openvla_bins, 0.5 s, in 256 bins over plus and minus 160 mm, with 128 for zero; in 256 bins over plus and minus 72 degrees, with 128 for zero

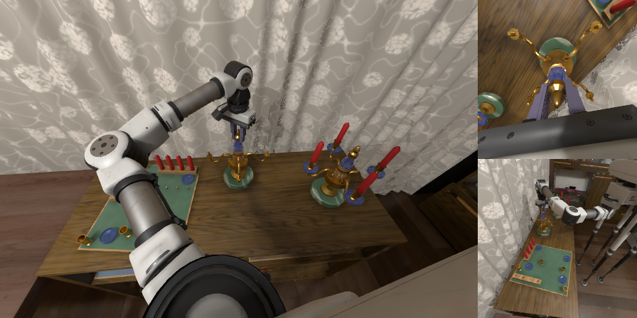R -2 -81 651, 0 69 73, -82 -42 39, 25. Base. Camera 1445, 0 -69 -73

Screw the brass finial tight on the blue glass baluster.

128 128 128 128 82 79 85 128 128 128
